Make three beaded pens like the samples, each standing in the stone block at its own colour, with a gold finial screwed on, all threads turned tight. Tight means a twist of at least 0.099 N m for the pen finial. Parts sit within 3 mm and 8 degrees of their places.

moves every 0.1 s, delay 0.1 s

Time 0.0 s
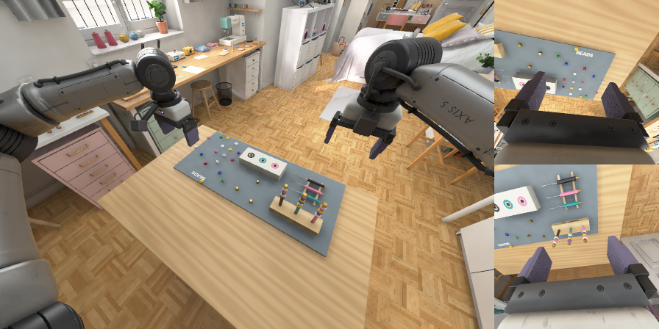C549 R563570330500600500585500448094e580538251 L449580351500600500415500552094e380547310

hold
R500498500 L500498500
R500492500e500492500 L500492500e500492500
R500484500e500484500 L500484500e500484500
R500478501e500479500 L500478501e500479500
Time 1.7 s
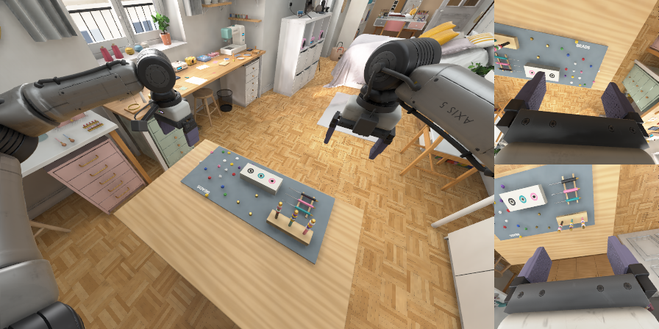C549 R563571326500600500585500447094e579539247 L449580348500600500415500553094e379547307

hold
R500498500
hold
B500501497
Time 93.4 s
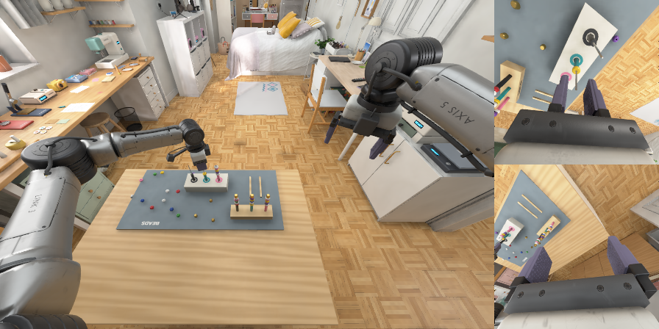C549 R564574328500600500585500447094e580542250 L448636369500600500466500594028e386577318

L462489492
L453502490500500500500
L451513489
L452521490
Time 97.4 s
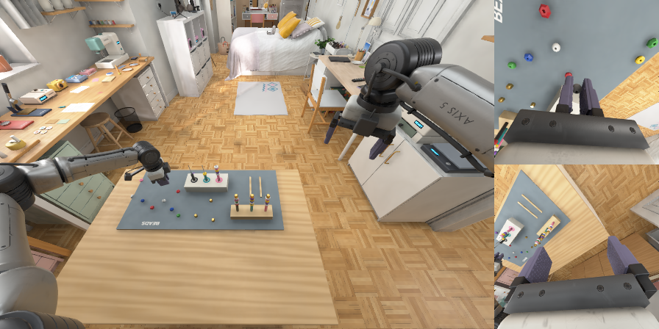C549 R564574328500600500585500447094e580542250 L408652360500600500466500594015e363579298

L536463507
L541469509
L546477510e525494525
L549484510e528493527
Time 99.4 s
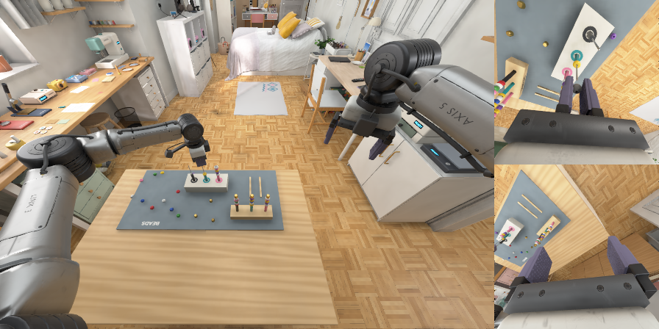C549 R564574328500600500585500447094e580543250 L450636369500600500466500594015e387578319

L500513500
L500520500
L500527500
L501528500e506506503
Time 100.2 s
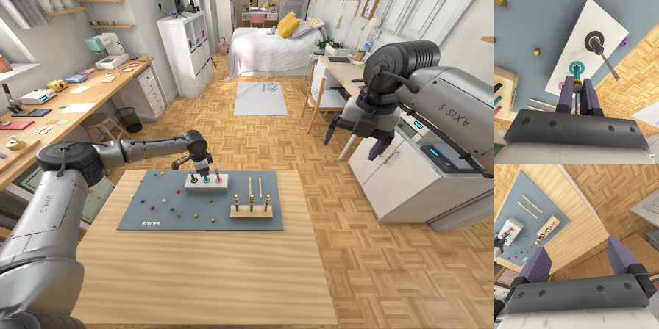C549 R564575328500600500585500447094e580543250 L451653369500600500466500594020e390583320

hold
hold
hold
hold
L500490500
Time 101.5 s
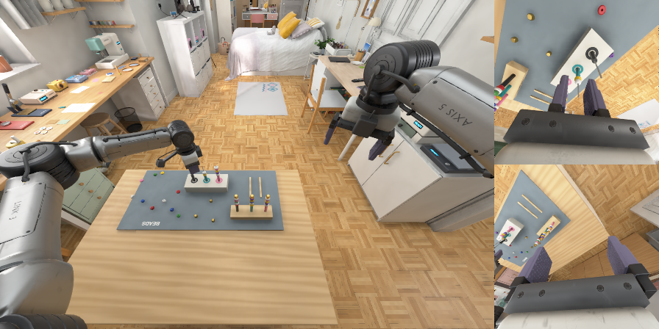C549 R564575328500600500585500447094e580543250 L440639359500600501449499586028e374579309

L467531468499484500500
L468534470499484500500
L469537472500484500500
L471538474500484500500
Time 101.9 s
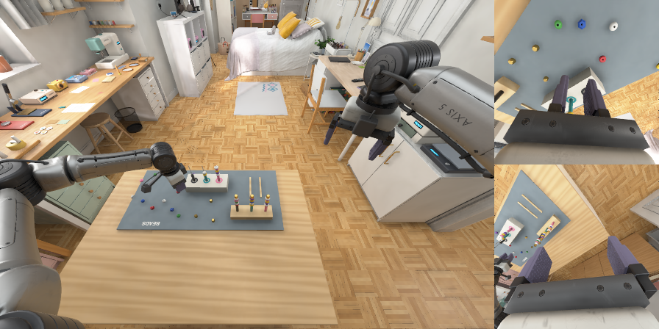C549 R564575328500600500585500447094e581543250 L425653345500600500429500571028e363580298

L475539476500485500500
L483534483500488500500
L490527490500491500500
L495515496500495500500
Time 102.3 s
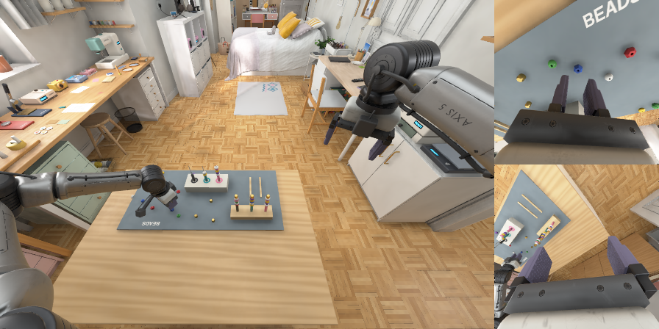C549 R564575328500600500585500447094e581543250 L416669336500600500416499555028e360581294

hold
hold
hold
hold
L501505500
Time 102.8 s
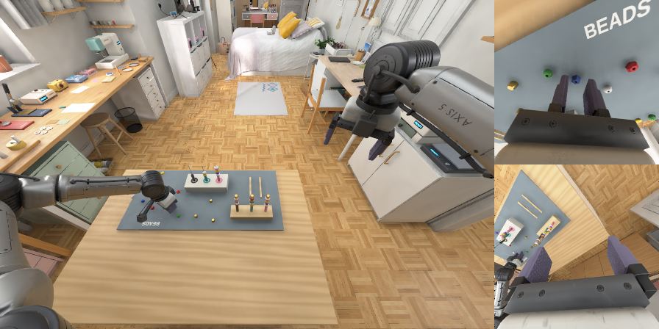C549 R564575328500600500585500447094e580543250 L415671336500600500415500553028e360581294

L501511500
L500514500
L500513500
L500507499
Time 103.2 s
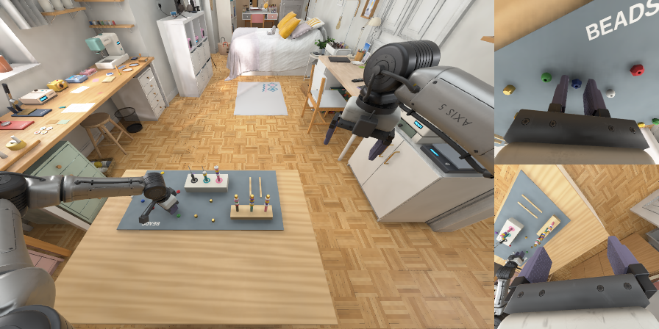C549 R564575328500600500585500447094e580543250 L415676336500600500415500553028e362583296

L500502500
hold
L500500500500500500484
hold
hold
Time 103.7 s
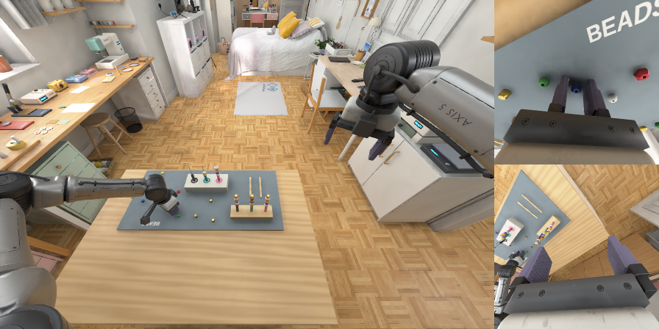C549 R564575328500600500585500447094e580543250 L415677336500600500415500553028e362583296

hold
hold
hold
hold
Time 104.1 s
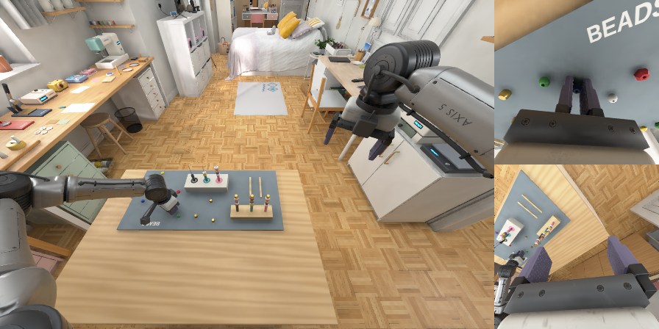C549 R564575328500600500585500447094e580543250 L415677336500600500415500553015e362583296

L500500500500499500496
hold
hold
L501490501500503500500
L503478503500505500500
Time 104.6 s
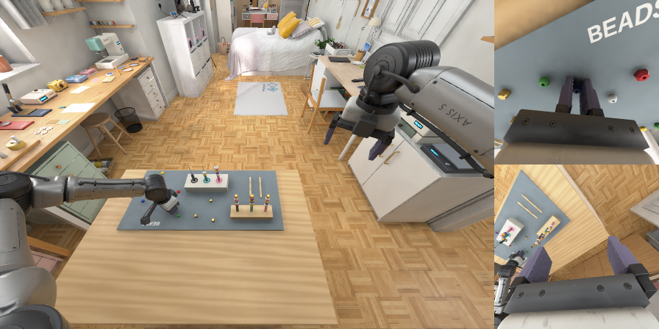C549 R564575328500600500585500447094e580543250 L415677336499600500415499553015e361583296

L509466509500507500500
L516459516500510500500
L522457521500511500500
L526459524500511500500
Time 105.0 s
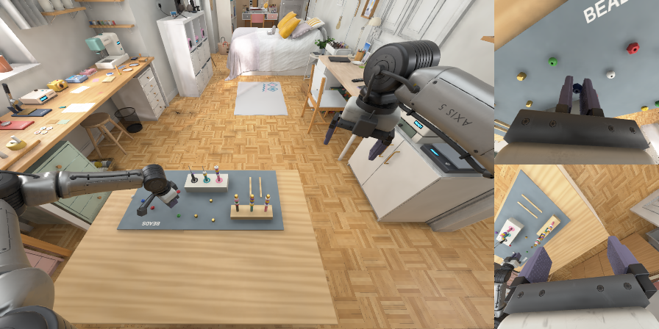C549 R564575328500600500585500447094e581543250 L420661341500600500422500563015e362581296

L529462527500511500500
L531465529500511500500
L533468531500511500500
L534471532500511500500e530495528
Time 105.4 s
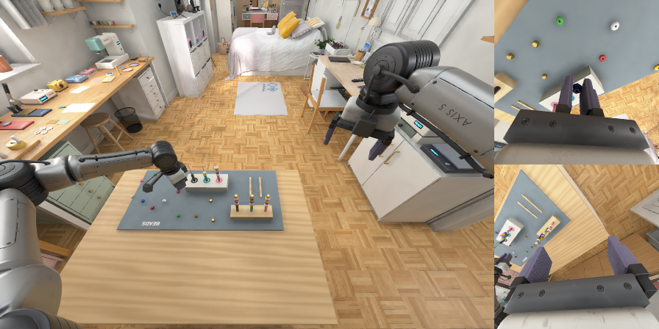C549 R564575328500600500585500447094e580543250 L433645352500600500434500575015e371581306

L535475532500511500500e533495527
L533479531500511500500e534498525
L526489524500508500500e528499519
L517497516501505500500
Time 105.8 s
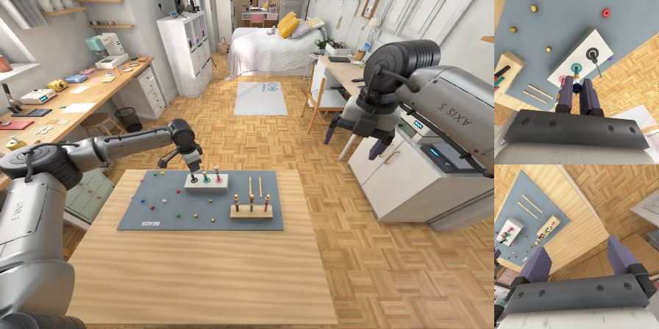C549 R564575328500600500585500447094e580543250 L448635366500600500447500585015e385579317

L508502507
L502504502500501500500
hold
hold
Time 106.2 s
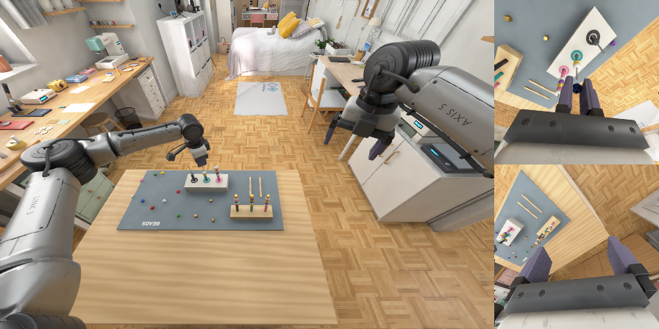C549 R564575328500600500585500447094e580543250 L451635369500600500450500587015e387580318

hold
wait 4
L500504500
L500508500
L500510500
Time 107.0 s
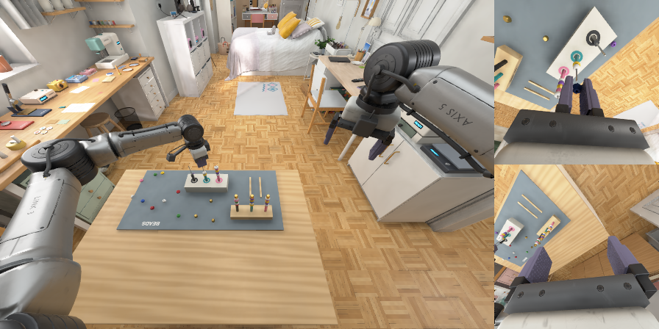C549 R564575328500600500585500447094e580543250 L451637369500600500450500586015e387580318

L500511500
L500515500
L500520500
L500521500
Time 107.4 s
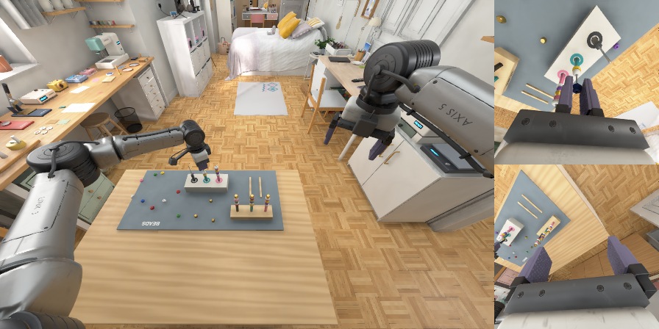C549 R564575328500600500585500447094e580543250 L451644369500600500450500587015e388582319

L500519500500500500513
L500511500
hold
hold
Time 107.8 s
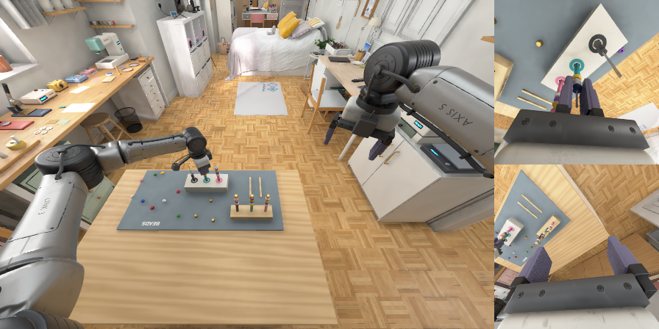C549 R564575328500600500585500447094e580543250 L451649369500600500450500587019e389584319

hold
hold
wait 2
L500489500
L499476501
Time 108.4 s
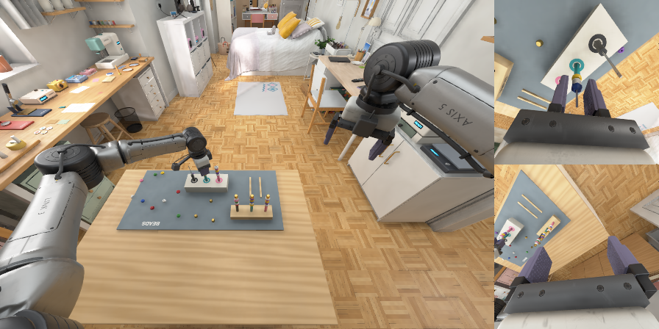C549 R564575328500600500585500447094e580543250 L451648369500600500450500587028e388584319

L495465502500501500500
L488463504500503500500
L475474507500504500500e487488493
L463489511500504500500
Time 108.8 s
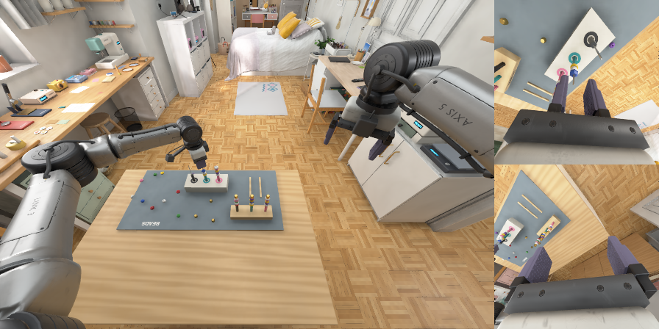C549 R564575328500600500585500447094e581543250 L447634370500600500452500588028e384579316

L454506514500504500500
L451518514500505500500
L452524514500505500500
L454527514500505500500
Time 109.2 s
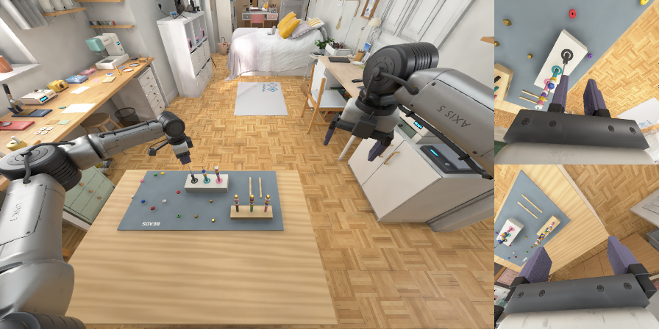C549 R562572327500600500585500448094e579539248 L425634374500600500458500591028e375577309

L456530514500504500500
L457532513501504500500
L457533513501505500500
L458534513500505501500
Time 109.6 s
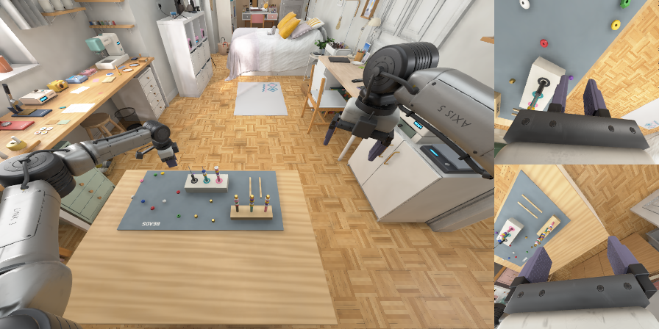C549 R562572327500600500585500448094e579539248 L405648380501600500464500593028e374581307

L459536513500505501500
L462536512501505500500e511513507
L470531509501504500500
L479524507
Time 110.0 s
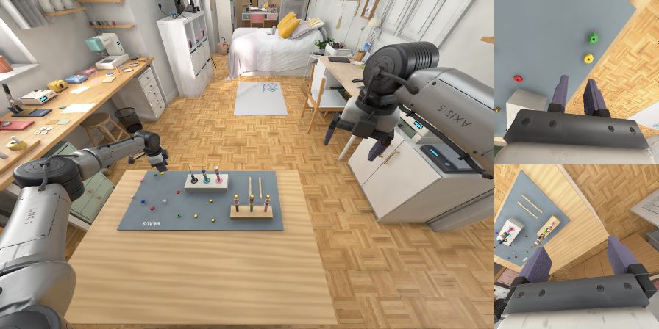C548 R562572327500600500585500448094e579540248 L388663385500600500471500596028e378587310

L489514503500501500500
L497505501
hold
hold
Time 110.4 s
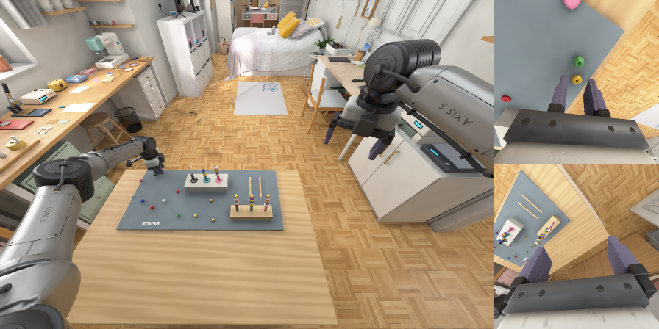C549 R564575328500600500585500447094e580543250 L386671388500600500474500596028e382592314

hold
L501505500
L500511500
L501514500
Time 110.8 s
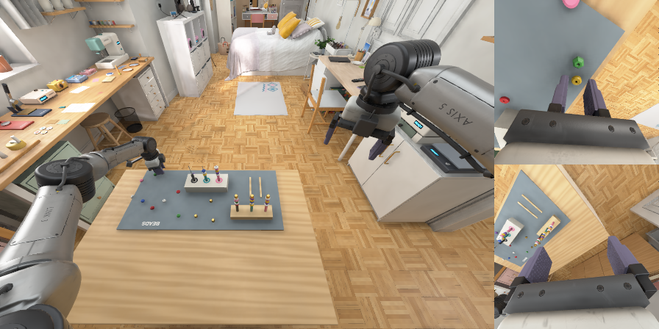C549 R564575328500600500585500447094e580543250 L386673388500600500474500596028e383593314

L501513500
L500507501
hold
L500500500
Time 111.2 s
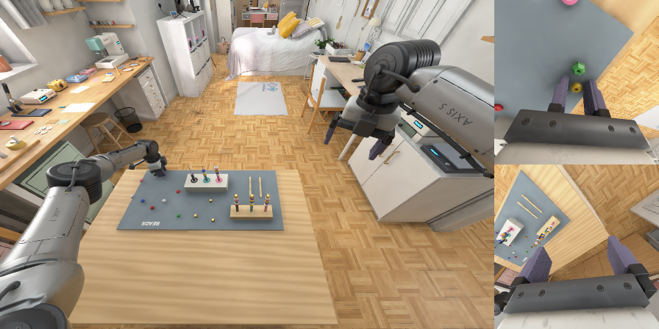C549 R564575328500600500585500447094e580543250 L386677389500600500474500596028e385596315

L500500500500500500485
hold
L500500500
hold
hold
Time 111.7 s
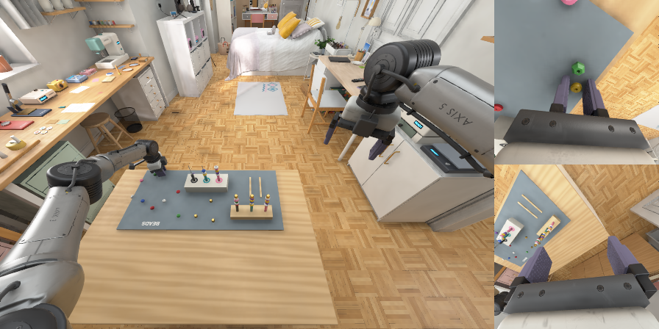C549 R564575328500600500585500447094e580543250 L386677389500600500474500596017e385596315

hold
hold
L500500500500500500495
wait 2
L502491499500499500500
L505480498500497500500
L512468497500495500500
